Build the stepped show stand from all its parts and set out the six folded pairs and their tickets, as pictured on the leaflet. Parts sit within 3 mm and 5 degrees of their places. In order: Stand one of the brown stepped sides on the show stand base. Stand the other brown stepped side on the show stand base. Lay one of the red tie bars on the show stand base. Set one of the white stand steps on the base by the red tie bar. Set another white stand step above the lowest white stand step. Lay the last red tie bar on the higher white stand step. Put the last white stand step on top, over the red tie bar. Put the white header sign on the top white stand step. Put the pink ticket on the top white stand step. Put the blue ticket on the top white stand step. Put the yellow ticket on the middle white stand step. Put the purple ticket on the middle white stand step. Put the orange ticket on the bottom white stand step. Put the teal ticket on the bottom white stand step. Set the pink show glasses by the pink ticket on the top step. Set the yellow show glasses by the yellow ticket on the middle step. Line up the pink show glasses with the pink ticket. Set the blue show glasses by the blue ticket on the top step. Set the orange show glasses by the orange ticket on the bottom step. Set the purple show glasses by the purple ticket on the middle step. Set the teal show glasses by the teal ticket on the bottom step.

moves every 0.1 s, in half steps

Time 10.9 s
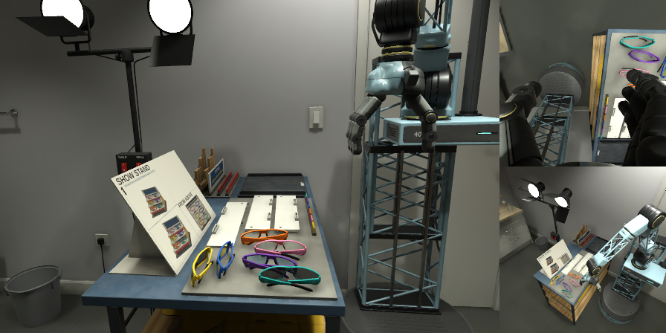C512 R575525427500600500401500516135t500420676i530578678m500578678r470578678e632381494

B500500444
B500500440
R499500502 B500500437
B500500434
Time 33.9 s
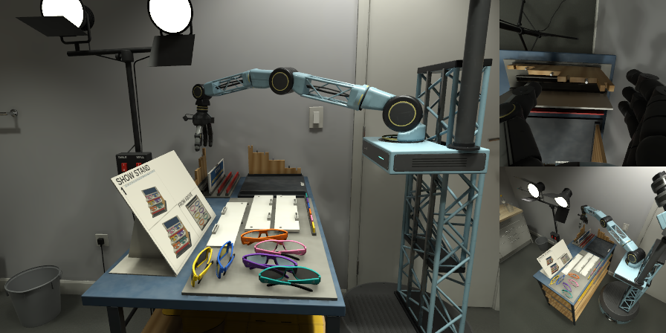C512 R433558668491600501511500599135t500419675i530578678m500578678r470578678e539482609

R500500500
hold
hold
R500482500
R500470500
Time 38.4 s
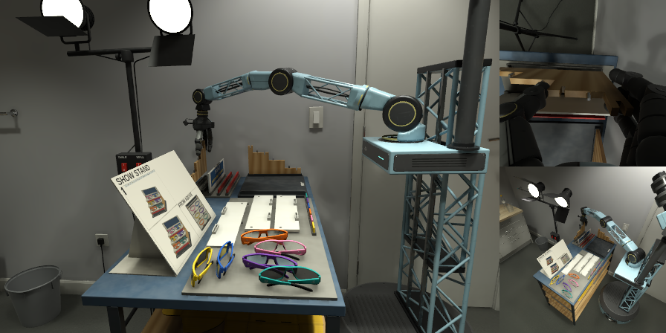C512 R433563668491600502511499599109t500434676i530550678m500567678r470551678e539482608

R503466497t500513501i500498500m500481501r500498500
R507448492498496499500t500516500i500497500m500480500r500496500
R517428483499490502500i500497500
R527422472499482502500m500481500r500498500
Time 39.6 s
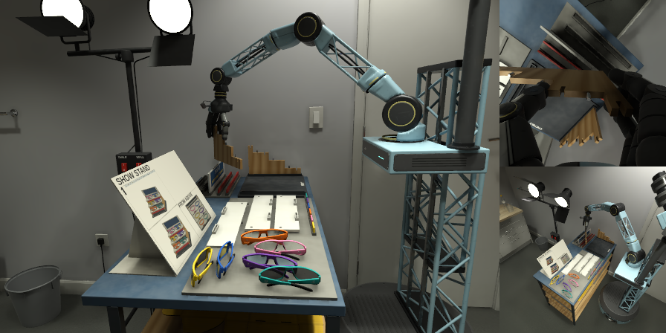C512 R462542637491600496447499585108t500435676i530548678m500567677r470550678e565432596

R582518415498448499500m500482501
R582520417498446499500t500512500
R582520417499446497500t500511500m500482501r500501500
R580524416497448497500
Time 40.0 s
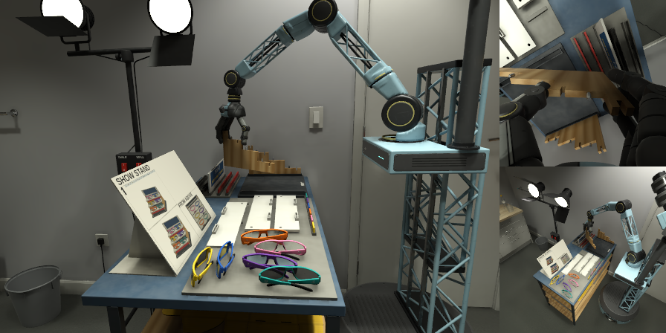C512 R480547618493600493417498556108t500435676i530548678m500567678r470549678e578419592

R577528417497450497500t500510500i500501500
R572534424499452497500m500483501
R566540430499456497500
R556546442499464497500
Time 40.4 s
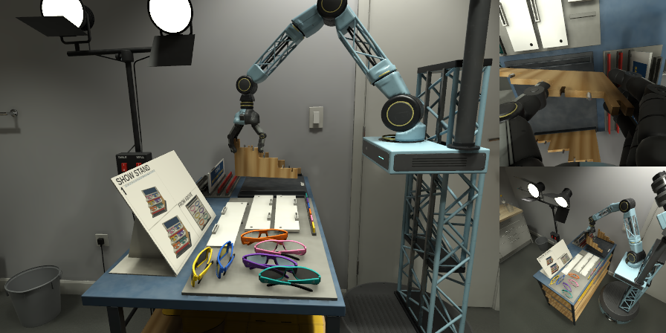C512 R496555602497600491403499523109t500435676i530548678m500567678r470550678e585413589

R544550456499472497500
R528546470498482499500
R517538483498490499500
R509524493t500511501m500482501
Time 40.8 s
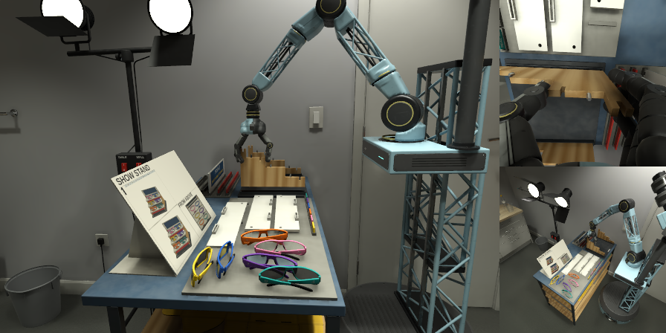C512 R502565596498600491401499511109t500435676i530549678m500567678r470550678e584414589

R503514497
R500504500
Rt500511500
hold
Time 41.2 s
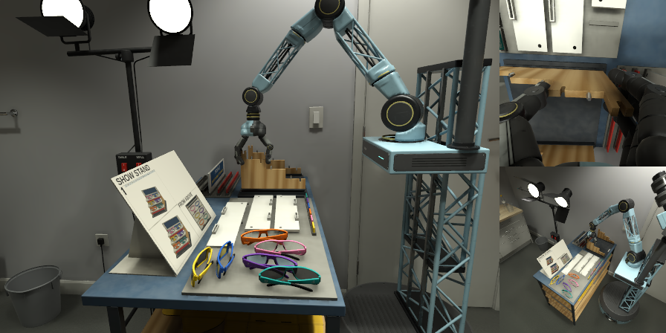C512 R502566596498600490401499511108t500435676i530549678m500567678r470550678e583415590

R500498500
R500500500501498498500
R497506501503498497500
R493510502505500498500
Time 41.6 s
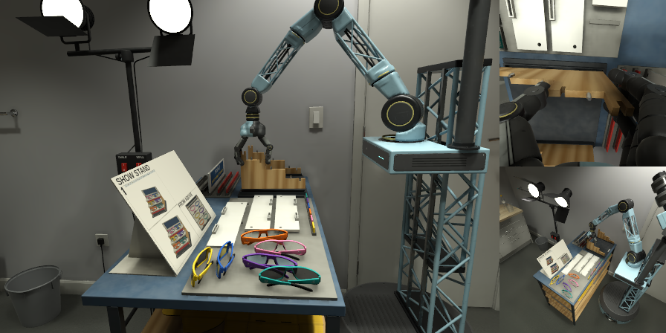C512 R501567596499600492401500510108t500435676i530549678m500567678r470550678e582416590

R496512501505500498500
R500512500
R502512501
R500512500
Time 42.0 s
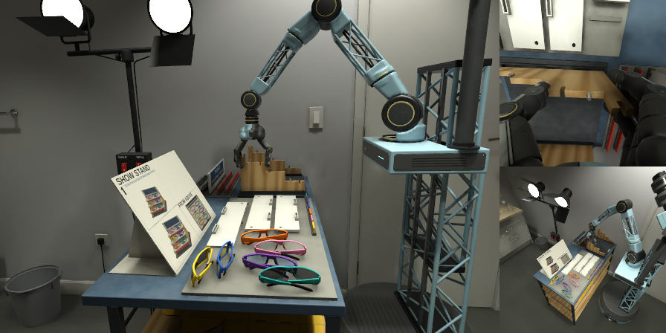C512 R501570596499600494401500510108t500435676i530549678m500567677r470550678e580417589

R501510498
R500514500
R500518500
R500520500
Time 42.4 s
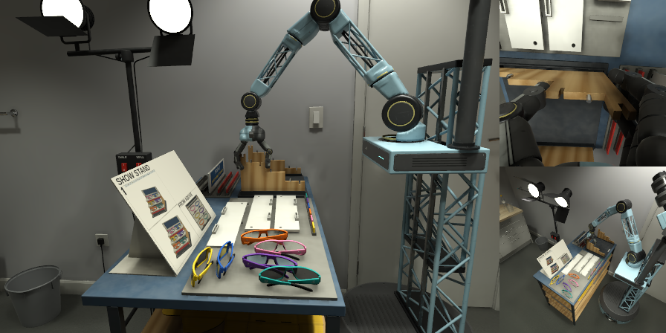C512 R501572596499600494401500510109t500435675i530549678m500567677r470550678e579418589

R500514500
R500512500
Rt500511501m500483501
Rt500510501
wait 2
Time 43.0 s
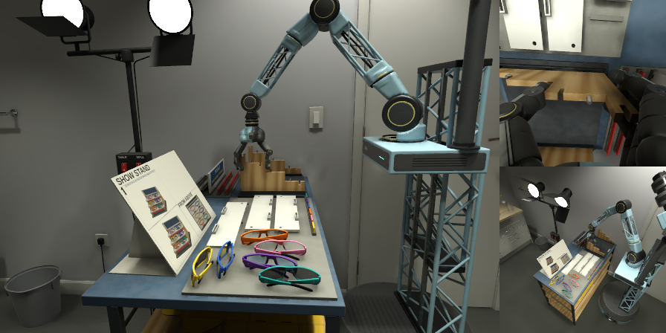C512 R501572596500600494401500510109t500435675i530549678m500567677r470550678e578418589

R502494501
R502480501
R500480500
hold
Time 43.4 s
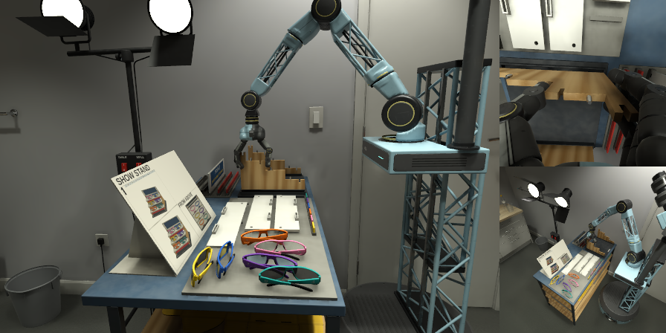C512 R501570596499600494401500510109t500435675i530549678m500567678r470550678e580417589

Rt500512501
hold
R502498501498500499500
R499502502496500501500
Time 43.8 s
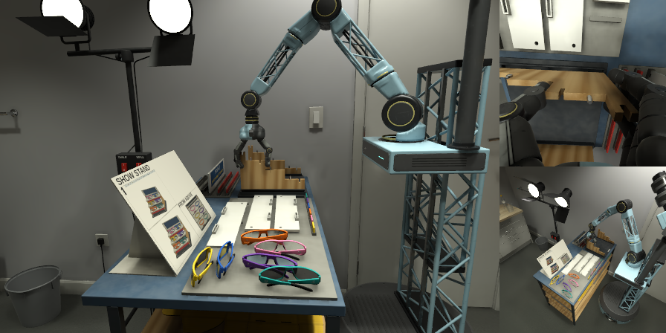C512 R501570596499600493401500510109t500435676i530549678m500567678r470550678e580417589

R499506504494502500500i500499500
R499508502494502500500r500499500
R500510500
R500512500e496508511
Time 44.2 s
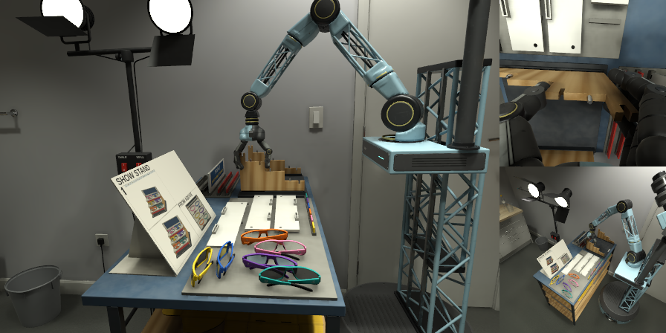C512 R501572596499599490401500511109t500435676i530548678m500568678r470549678e579418592

R500512500
R502512501
R500516500
R498514499
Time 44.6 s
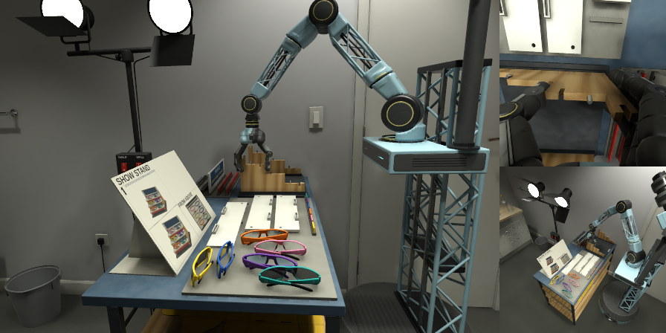C512 R501575596499599489401500511109t500435676i530548678m500567678r470549678e578420594

R500508500
R500506500
hold
R500506500t500510501i500501500r500501500
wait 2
Rt500505500m500491501
Rt500501500i500499500m500500501r500499500
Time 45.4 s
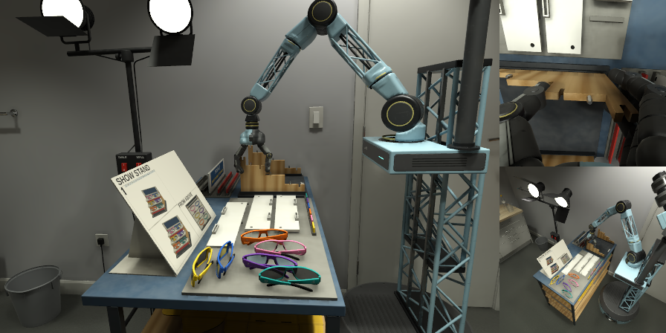C512 R501576596499599490401500511109t500435676i530549678m500567678r470550678e577421594

Rt500499500i500501500m500501500r500501500
hold
Rt500499500i500502500m500501500r500502500
Rt500498500i500502500r500502500
Rt500494500i500505500m500505500r500505500
